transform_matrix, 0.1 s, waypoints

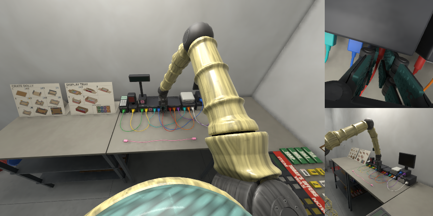R 805 -393 48, 7 -3 -100, -41 -91 0, 12. Base. Head -27 42. Camera 125 -39 763, 66 -34 -67, -46 -89 0
matrix: 0.910 -0.410 0.066 0.805 -0.409 -0.912 -0.029 -0.393 0.072 -0.001 -0.997 0.048; gripper: 0.012
base: 0.000 0.000 0.000
head: -0.473 0.731

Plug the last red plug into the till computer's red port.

matrix: 0.914 -0.401 0.064 0.804 -0.400 -0.916 -0.027 -0.393 0.069 -0.001 -0.998 0.048; gripper: 0.020
head: -0.466 0.735
